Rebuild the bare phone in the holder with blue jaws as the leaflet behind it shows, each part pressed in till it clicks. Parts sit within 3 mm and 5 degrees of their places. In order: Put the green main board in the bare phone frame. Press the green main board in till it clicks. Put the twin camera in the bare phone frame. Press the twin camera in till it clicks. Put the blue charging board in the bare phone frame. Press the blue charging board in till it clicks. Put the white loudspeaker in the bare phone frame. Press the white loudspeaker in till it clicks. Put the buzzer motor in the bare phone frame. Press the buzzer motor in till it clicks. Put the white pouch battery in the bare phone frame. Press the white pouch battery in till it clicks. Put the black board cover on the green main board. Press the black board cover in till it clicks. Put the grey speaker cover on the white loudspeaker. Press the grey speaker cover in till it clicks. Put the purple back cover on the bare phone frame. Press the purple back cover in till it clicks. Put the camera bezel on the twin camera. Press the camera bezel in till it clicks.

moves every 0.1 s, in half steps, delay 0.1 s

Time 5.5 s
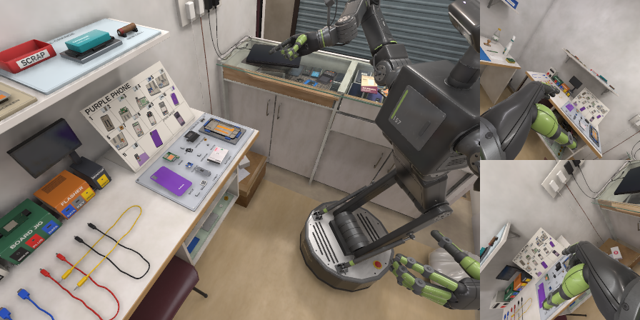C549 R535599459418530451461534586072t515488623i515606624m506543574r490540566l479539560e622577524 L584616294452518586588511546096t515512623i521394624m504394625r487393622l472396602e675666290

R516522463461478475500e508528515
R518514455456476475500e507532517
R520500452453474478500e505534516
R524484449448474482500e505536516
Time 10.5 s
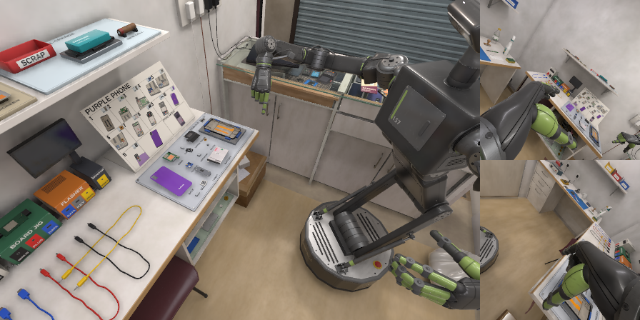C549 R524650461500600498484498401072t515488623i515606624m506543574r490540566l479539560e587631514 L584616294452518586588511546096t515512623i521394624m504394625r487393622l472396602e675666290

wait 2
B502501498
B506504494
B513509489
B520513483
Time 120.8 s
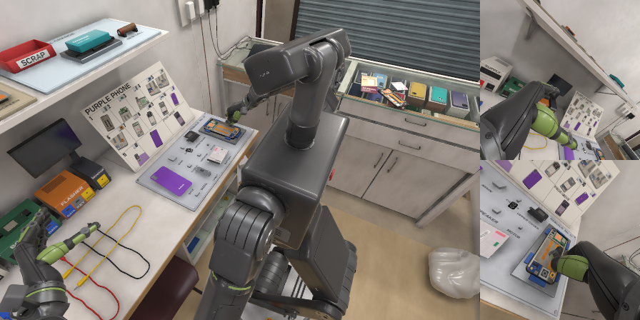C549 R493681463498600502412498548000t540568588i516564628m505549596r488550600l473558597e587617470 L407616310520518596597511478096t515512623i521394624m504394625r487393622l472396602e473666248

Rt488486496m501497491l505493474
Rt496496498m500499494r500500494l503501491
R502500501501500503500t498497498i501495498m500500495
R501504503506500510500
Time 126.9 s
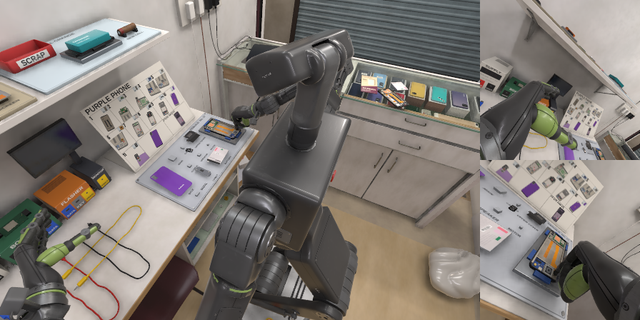C549 R494685462481598510413478545000t521544580i518544623m506543575r490540566l478539560e591613468 L408616309520518596597512478096t515512623i521394624m504394625r487393622l472396602e473666248

R496494503i498510503
R498486504i498511503
R500482504i499503501
Ri501495499
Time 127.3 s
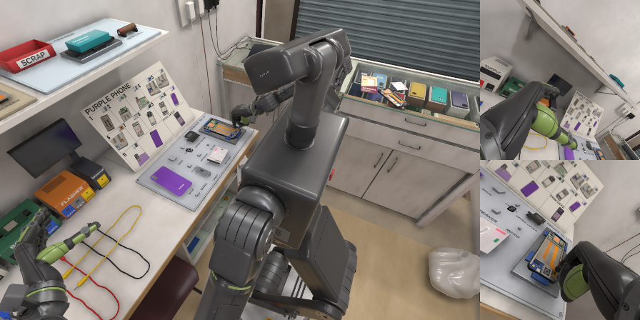C549 R494683463482598510413479545000t521544580i516556627m506543575r490540566l478539560e592613468 L407616310520518596597511478096t515512623i521394624m504394625r487393622l472396602e473666248

Ri501492498
R500498500
hold
R502500501501500503500
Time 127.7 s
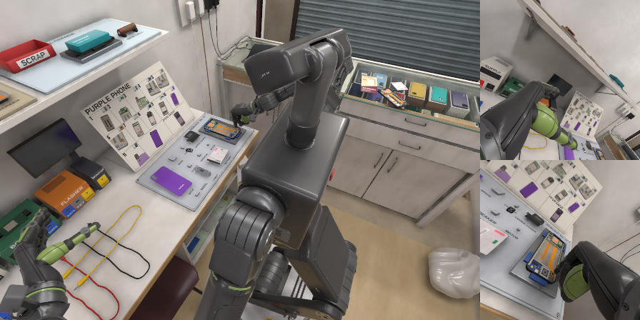C549 R494682463482598510413479545000t521544580i517549625m506543575r490540566l478539560e592612468 L407616310520518596597511478096t515512623i521394624m504394625r487393622l472396602e473666248

R506508496507500513500
R511514492511500522500
R507512490507500517500
R503508495
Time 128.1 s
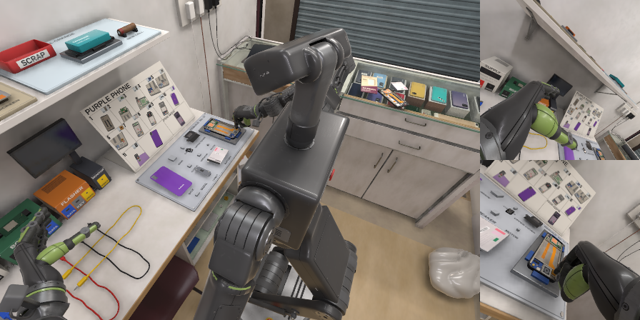C549 R495684462472595515416469544000t521544580i517548625m506543575r490540566l478539560e593612467 L407616310520518596597511478096t515512623i521394624m504394625r487393622l472396602e473666248

R500506500
R501508503
R501512503
R503516504
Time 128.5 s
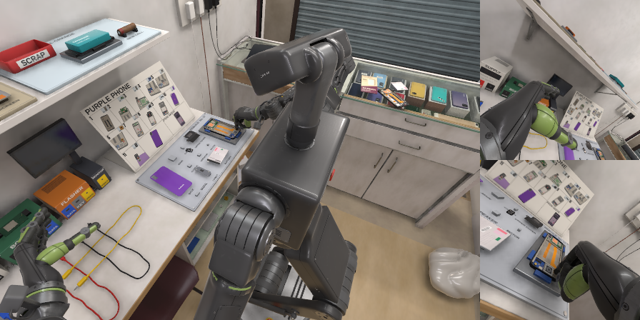C549 R495685462471594515417467544000t521544580i517548625m506543575r490540566l478539560e593612467 L407616310520518596597511478096t515512623i521394624m504394625r487393622l472396602e473666248

R503520504
R503524504499500497500
R503526504
R502528505
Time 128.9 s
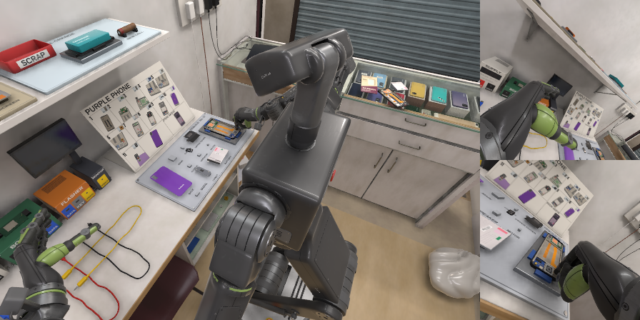C549 R495685462469594516417466544000t521544580i517548625m506543575r490540566l478539560e593612467 L408616309520518596597512478096t515512623i521394624m504394625r487393622l472396602e473666248

R502528505
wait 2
R502520505
R500510504
R498496504
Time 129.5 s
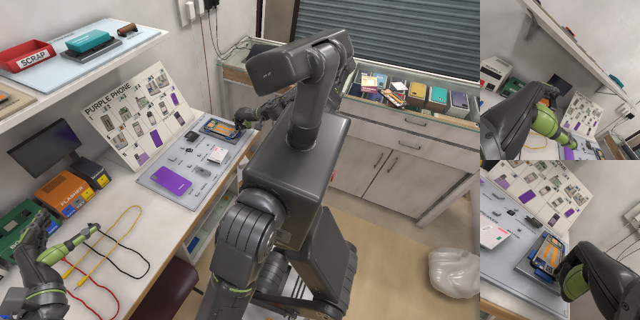C549 R495685462469594516417466544000t521544580i517548625m506543575r490540566l478539560e593612467 L407616309520518596597511478096t515512623i521394624m504394625r487393622l472396602e473666248

R499484502
R499478502
R500480500e509496496
Re506502496
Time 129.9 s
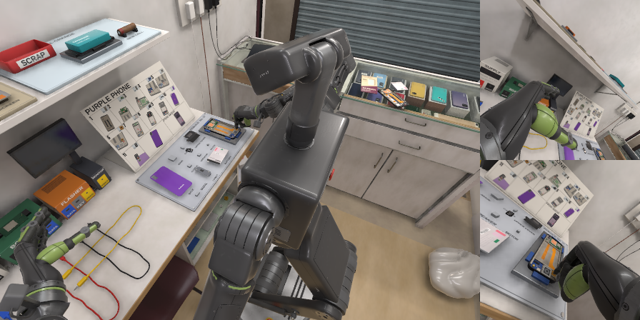C549 R495683462471595515416467544000t521544580i517548625m506543575r490540566l478539560e593611467 L407616310520518596597511478096t515512623i521394624m504394625r487393622l472396602e473666248

hold
hold
hold
R500498500t500500502i500503501
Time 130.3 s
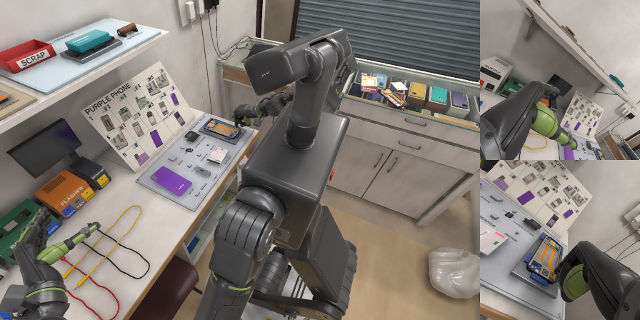C549 R495682462471595515416467544000t521544580i517548625m506543575r490540566l478539560e594611466 L407616310520518596597511478096t515512623i521394624m504394625r487393622l472396602e473666248

Rt499498518i499517504m500501511
Rt497481538i501533504m499512532
Rt495458539i504545500m499541546
Rt495448523i505539497m501554537l501500499
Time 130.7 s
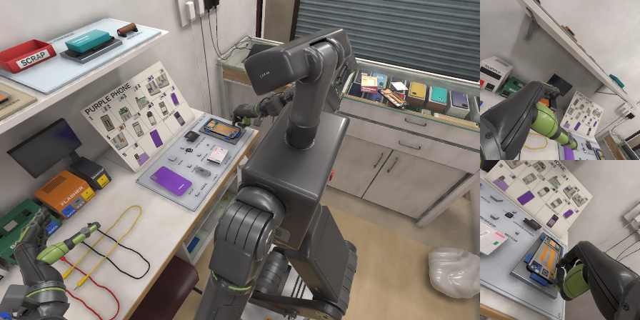C549 R495682462471595515416467544010t519535610i517571629m505549599r490540566l478539560e594611466 L407616310520518596597511478096t515512623i521394624m504394625r487393622l472396602e473666248

Rt498464506i506527495m501548516
Rt499483498i504514496m501527502l501500500
Rt500494498i502507498
hold
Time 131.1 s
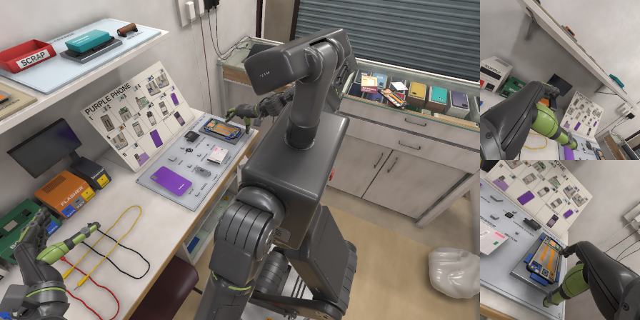C549 R495682462471595515416467544096t515490624i523601626m506605626r490540566l479539560e594611466 L407616310520518596597511478096t515512623i521394624m504394625r487393622l472396602e473666248

hold
hold
hold
R492494489499484497500t500502501i500498501m500498500
R485490477498468495500
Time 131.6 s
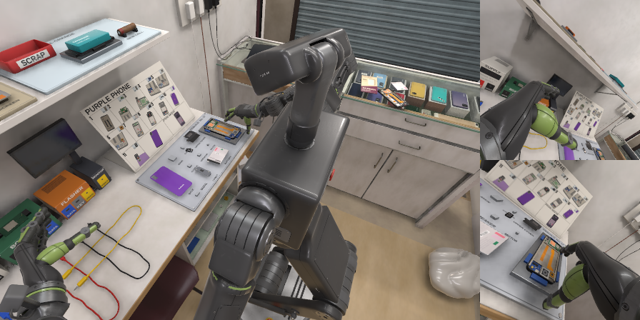C549 R495682462471595515416467544096t515488623i524606624m506606625r490540566l479539560e594611466 L407616310520518596597511478096t515512623i521394624m504394625r487393622l472396602e473666248

R479488467496454491500m500498500
R475490460497446489500
R474490462498448490500
R478492468497456492500
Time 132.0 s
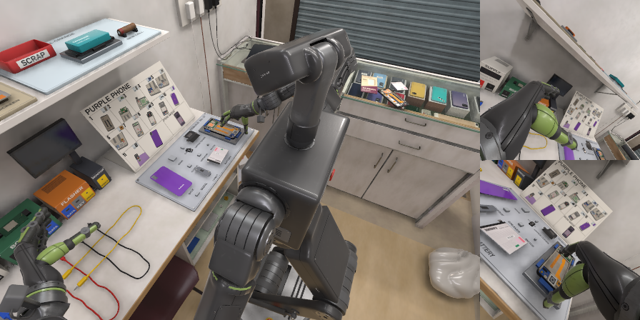C549 R491680455474596505405473516096t515490624i524604625m506604625r490540566l479539560e594610467 L407616310520518596597511478096t515512623i521394624m504394625r487393622l472396602e473666248

R480494469497458492500
R479494467499456493500
R479496462500454491500
R476498459500450491500e460566513
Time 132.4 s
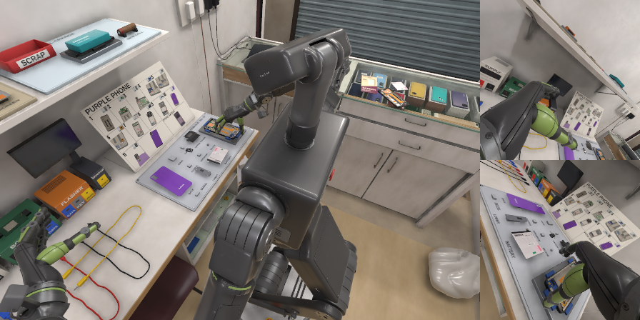C549 R486678448479598497403479485096t515490624i524604625m506604625r490540566l479539560e589614469 L407616310520518596597511478096t515512623i521394624m504394625r487393622l472396602e473666248

R472498454503442490500
R472502450503438490500
R468500448506436492500
R470504449506436492500
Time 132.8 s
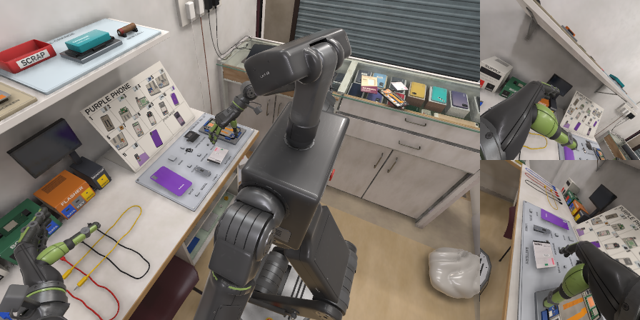C549 R481679438489599492417487446096t515490624i524604625m506604625r490540566l479539560e578631472 L407616310520518596597511478096t515512623i521394624m504394625r487393622l472396602e473666248

R471506451506438492500
R474508455508444493500
R481508463507456495500
R488506476505470498500
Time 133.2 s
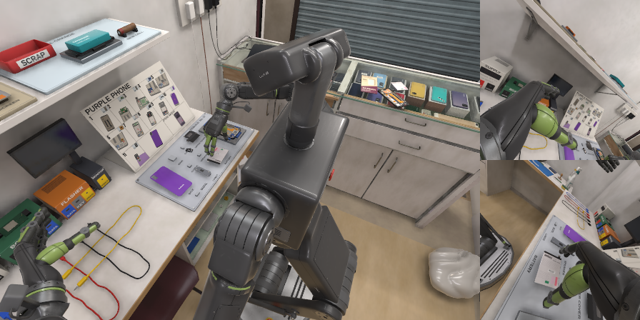C549 R474680428498600495449495414096t515490624i524604625m506604625r490540566l479539560e556645472 L407616310520518596597511478096t515512623i521394624m504394625r487393622l472396602e473666248

R497504489
R502500496
R504498500500500500500
hold
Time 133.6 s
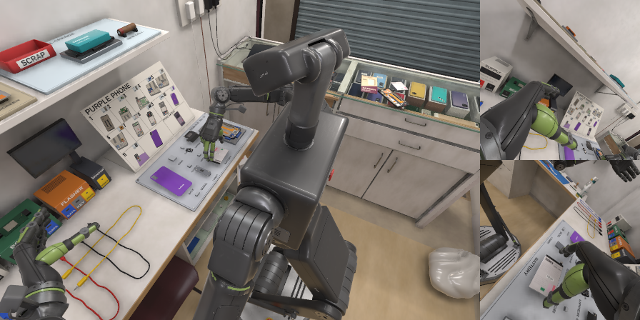C549 R472681424499600497461497408096t515490624i524604625m506604625r490540566l479539560e549648470 L407616310520518596597511478096t515512623i521394624m504394625r487393622l472396602e473666248

hold
R509514500
R516526499502500501500
R513530500
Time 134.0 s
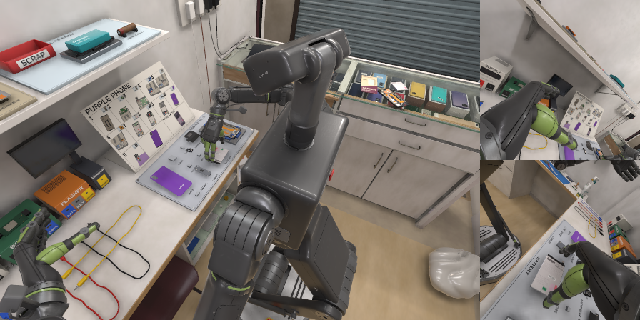C549 R473683424499600498461498408096t515490624i524604625m506604625r490540566l479539560e550648470 L407616310520518596597511478096t515512623i521394624m504394625r487393622l472396602e473666248

R507526499
R503514499
R502504501
hold
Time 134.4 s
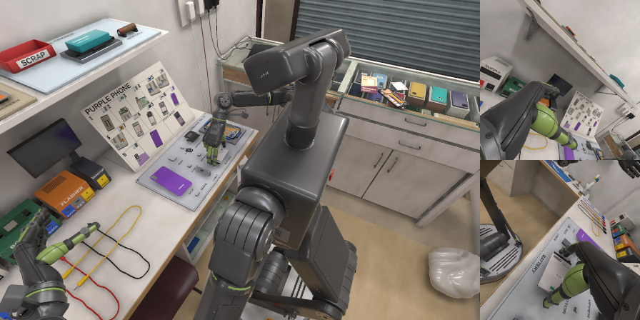C549 R475688424499600498461498408096t515490624i524604625m506604625r490540566l479539560e552649470 L407616310520518596597511478096t515512623i521394624m504394625r487393622l472396602e473666248

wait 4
R504496500
hold
hold
hold
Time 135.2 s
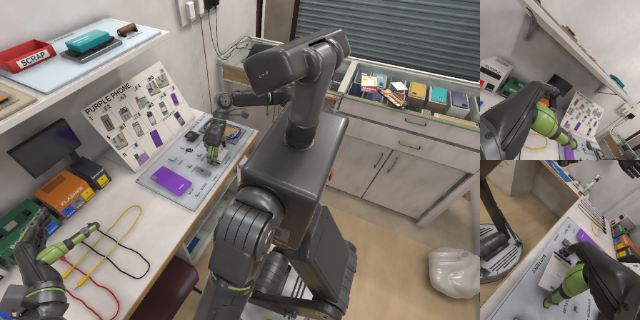C549 R475688425499600498461498408096t515490624i524604625m506604625r490540566l479539560e552649470 L407616310520518596597511478096t515512623i521394624m504394625r487393622l472396602e473666248

Rt500511501i500489501m500489500
Rt500504501i500498501m500498500r500500499l500500499
Rt500503500i500498500m500497500r500499500l500501500
Rt500498500i500503499
Rt500504501i500498500m500496500r500500499l500500499
